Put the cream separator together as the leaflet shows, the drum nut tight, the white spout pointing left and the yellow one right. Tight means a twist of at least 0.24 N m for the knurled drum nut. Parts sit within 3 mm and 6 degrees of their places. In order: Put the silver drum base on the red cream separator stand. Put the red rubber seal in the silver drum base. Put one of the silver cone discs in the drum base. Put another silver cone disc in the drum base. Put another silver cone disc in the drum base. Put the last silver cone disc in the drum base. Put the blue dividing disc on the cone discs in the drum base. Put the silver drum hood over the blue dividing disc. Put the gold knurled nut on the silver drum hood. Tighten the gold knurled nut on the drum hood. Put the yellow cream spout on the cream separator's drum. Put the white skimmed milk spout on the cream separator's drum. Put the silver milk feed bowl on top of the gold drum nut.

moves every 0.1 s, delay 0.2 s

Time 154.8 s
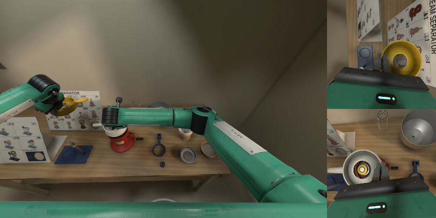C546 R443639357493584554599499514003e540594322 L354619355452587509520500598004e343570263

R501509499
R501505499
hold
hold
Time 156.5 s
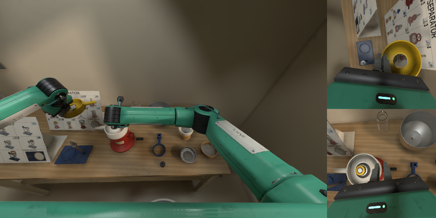C546 R448635359491584554598498518012e548592325 L370619351454587516534500594004e344572266

R541511520498493500500 L551500489500512500500e508508517
R542517520499493500500 L551503489500512500500
R542519519499493500500 L551506490500512500500
R543519518498493500500 L548511490500512500500
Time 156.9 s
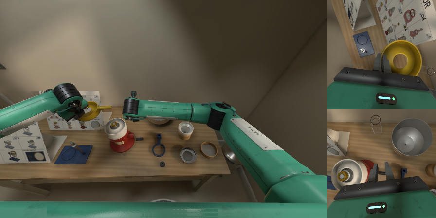C546 R465637368487585551596499527020e566592325 L392620347457587525550500586004e347575272

R543516517498493500500 L544514490500511500500
R539513515499494500500 L537518491500508500500
R532510513499495500500 L527519494500506500500
R525508510499496500500 L515519496
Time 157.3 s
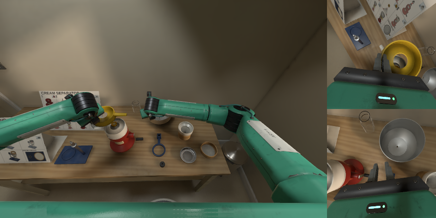C546 R482645376482586547593499537020e583594322 L411625343462587531564500577004e352582280

R519505507500497500500 L506516498500501499500
R510502502 L502510498
R504500500
hold
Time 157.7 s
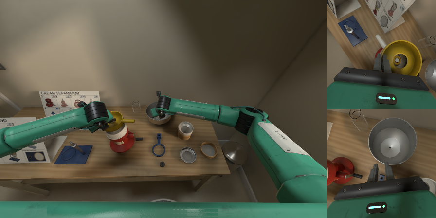C546 R492649380479587545591500542020e590594321 L417633342464587532567500574004e354585281

hold
hold
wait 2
L502504500501500500500e503499504
L503510501502499501500
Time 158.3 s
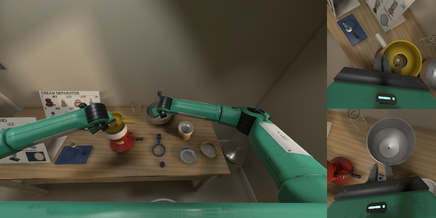C546 R492649380479587545591500542020e590594321 L417634342464587532567500574004e354585281

L503512501
L502512500500500500500
L501509499
L500506498
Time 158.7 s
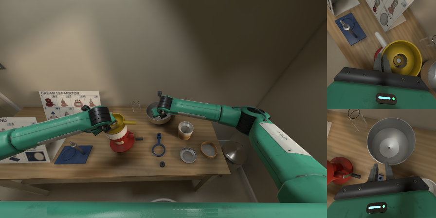C546 R492649380479587545591500542020e590594321 L417639343463587533566500575004e355587282

hold
hold
hold
hold
L501500499
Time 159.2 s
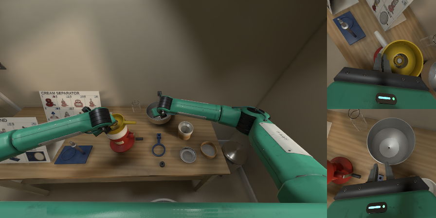C546 R492649380479587545591500542020e589594321 L417640343464587534567499575004e355587282

L501497499
L501495498
L500495498499500500500
L500497497
hold
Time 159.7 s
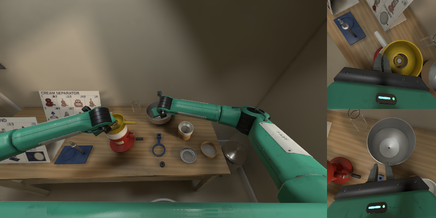C546 R492649380479587545591500542020e590594321 L417639342463587533567500575004e355587282

L501501498
L501502499
L501502499
hold
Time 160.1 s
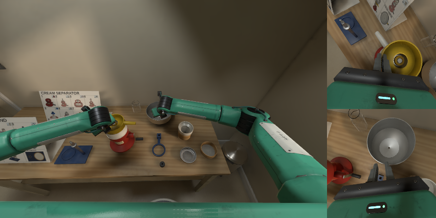C546 R492648380479587545591500542020e590594321 L417639342463587532567500575004e355587282

hold
L501500499
L501501499500500500514
L501501499500500500509
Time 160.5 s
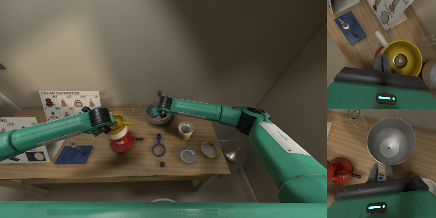C546 R492649380479587545591500542020e590594321 L417639342463587533566500575004e355587282

hold
hold
R499499500 L501497499
R490500507501499499500 L501489499
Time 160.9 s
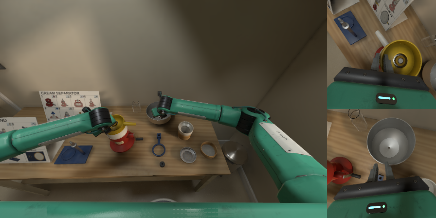C546 R492649380479587545591500542020e590594321 L417640342463587532567500575013e355587282

R479502515502497499500 L500480499
R470505522504496498500 L495475497
R466508525505496498500 L490474495500501500500
R467512523504496498500 L480477492
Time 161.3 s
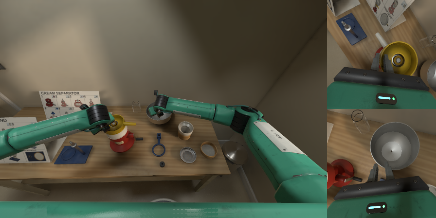C546 R484650386479586547589497545020e580594323 L416633342463587532567500575013e353585281

R473516518504497498500 L470483488500502500540
R483518511503498499500 L462491485500502500540
R492516505502499499500 L457499483500502501533
R499509502 L456505483501502501500
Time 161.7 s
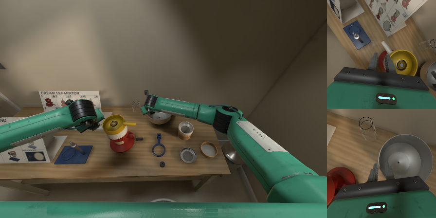C546 R472657395480584550587492549020e565596324 L404626337465587533568500573045e346576268

R501503500 L455510483501503500500
L455513483
L455514483500502500500
L456514483500502500500
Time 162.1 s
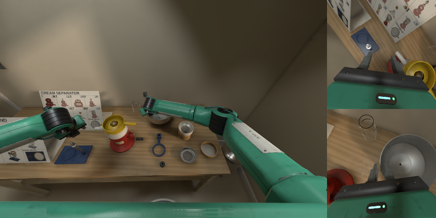C546 R472660396480584551586491549020e563597324 L384631331465587535571500571056e339565247

L458513484500502501500
L463510485500502501500
L469508487500502500500
L476505490
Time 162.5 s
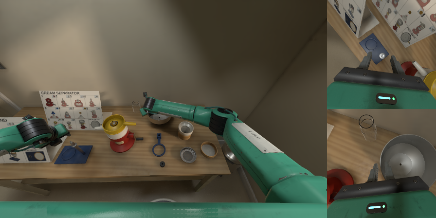C546 R472660396480584551586491549020e563597324 L366637325466587536573500568056e338554232

L483503492
L491500495e500499493
L498499498
hold
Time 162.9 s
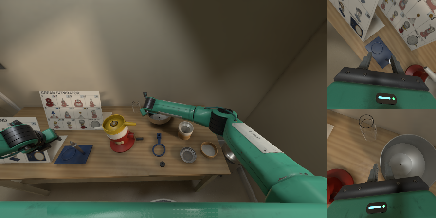C546 R472660396480584551587491549020e563597324 L358639322467587536574500567056e338550226

hold
hold
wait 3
R499505502
R498511504
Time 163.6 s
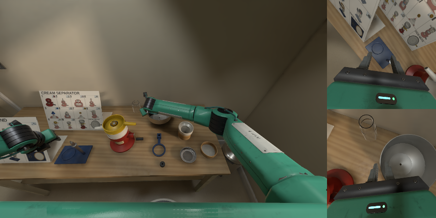C546 R472660396480584551587491549020e563597324 L358639322467587536574500568056e338550226

R498517503
R500519501
R501518499
R501514498501499501500
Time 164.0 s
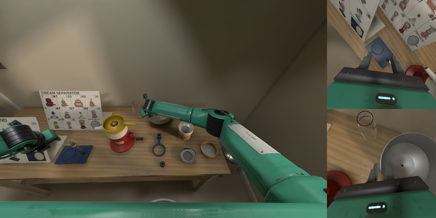C546 R471667398480584551587491549020e559600322 L358639322467587536574500568056e338550226

R501510499
R501507499500500500500
hold
hold
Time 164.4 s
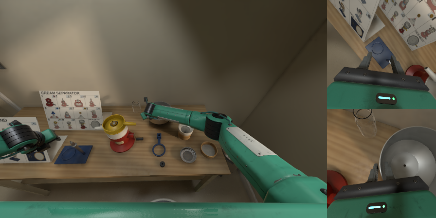C546 R471672398479583551586491550020e558603321 L358638322467587536574500568056e338550226

hold
R502499499500500500480
hold
hold
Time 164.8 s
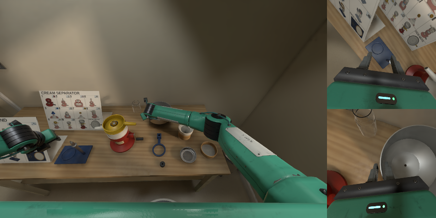C546 R471673398479584551586491550012e558603321 L358639322467587536574500568056e338550226

hold
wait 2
R501489499
R499479497
R495469494
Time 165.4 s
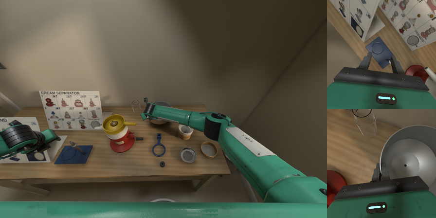C546 R471672398479584551586491550004e559602321 L358639322467587536574500568056e338550226

R491463489e501484507
R486459483501496500500e501480509
R482458479501492500500
R480458475501490499500
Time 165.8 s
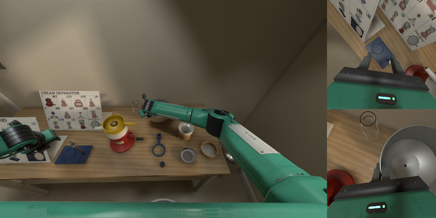C546 R468659394479584550586492550004e561596324 L358639322467587536574500568056e338550226

R479458473500488499500
R479459471500487500500
R480460470500487500500
R481461469501488500500
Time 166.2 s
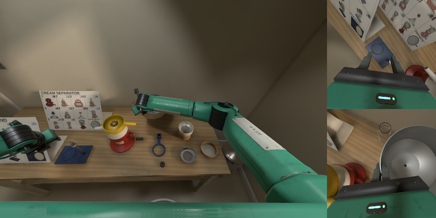C546 R459642384471584547577492563004e562588327 L358639322467587536574500568056e338550226

R481461468501488500500
R481463466501488499500
R481465467500488499500
R483470471500489500500
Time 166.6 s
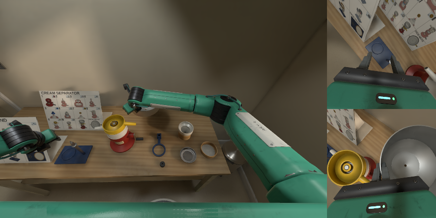C546 R450626371463583541565492576004e561581329 L358639322467587536574500568056e338550226

R487475475501491500500
R490480480501494500500
R493484485501495500500
R497491492
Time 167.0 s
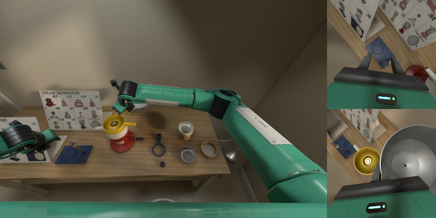C546 R443615359458584535553491585004e558576330 L358639322467587536574500568056e338550226

hold
hold
hold
hold
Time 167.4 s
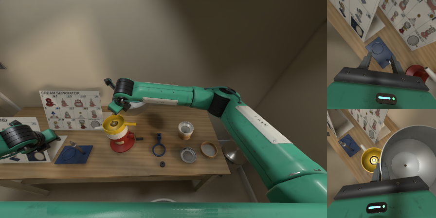C546 R441612356456583534550492586004e557575330 L358639322467587536574500568056e338550226

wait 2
R496498494501500499500
R490498489
R484498485
R482498483
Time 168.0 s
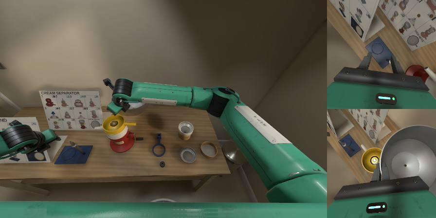C546 R438612354457584534550491586004e554575330 L358639322467587536574500568056e338550226

R480497481
R479497479
R477498478
R477498478 L501498499501501500500
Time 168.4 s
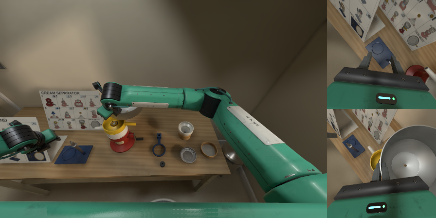C546 R430612347457584534550491586004e546575329 L358639322467587536574500568056e338550226

R478498479
R481499481
R484500484
R487502487500500500500
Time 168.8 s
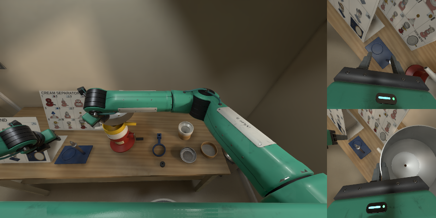C546 R420612339457584534550491586004e536575326 L358639322467587537574499567056e338550226

R490505489
R494508492 L501499499
R498509495
R501509498
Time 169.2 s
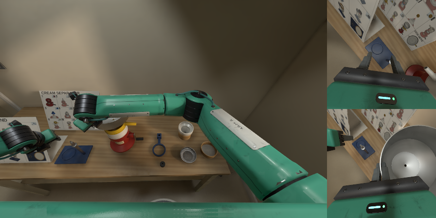C546 R414615334457584533550492586004e530576325 L358639322467587537574499567056e338550226

R502507499
R501505499
hold
hold
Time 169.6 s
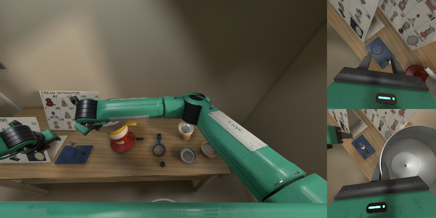C546 R414619334457584533550492586004e530578324 L358639322467587537574499567056e338550226

hold
R502499499
R502499499500500500516
hold
hold
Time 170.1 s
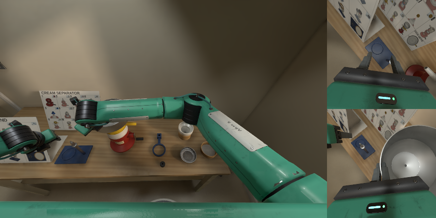C546 R414619334457584533550491586010e530578324 L358639322467587537574499567056e338550226

hold
R501498499
R501489499
R501479499
R502470499
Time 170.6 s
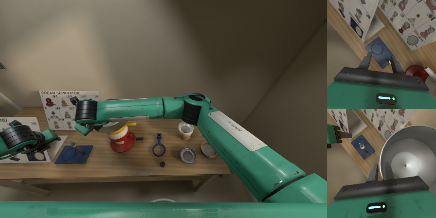C546 R414617334457584533550491586020e530577324 L358639322467587537574499567056e338550226

R505466498500501500500
R513468497500503500500
R522473495500504500540
R534479493500504500500
